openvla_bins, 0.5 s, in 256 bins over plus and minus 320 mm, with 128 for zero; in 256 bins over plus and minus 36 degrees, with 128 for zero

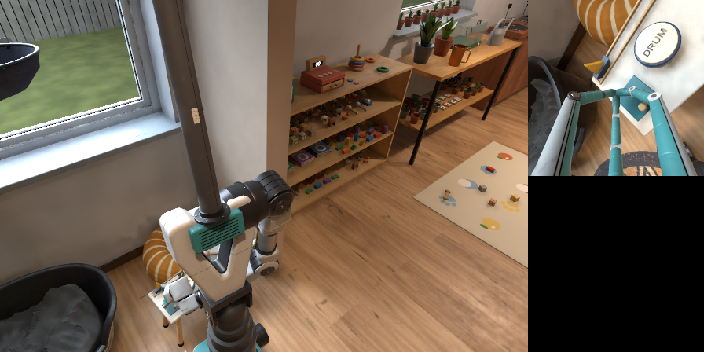R -453 563 1566, -43 41 80, 63 77 -6, 0, tips 0 -5 199, 5 3 200, -5 3 200. Base. Camera 1726, 0 -78 -63

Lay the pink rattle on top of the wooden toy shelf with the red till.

105 122 142 130 135 137 0 128 128 128 128 128 128 128 128 128 128 128 128
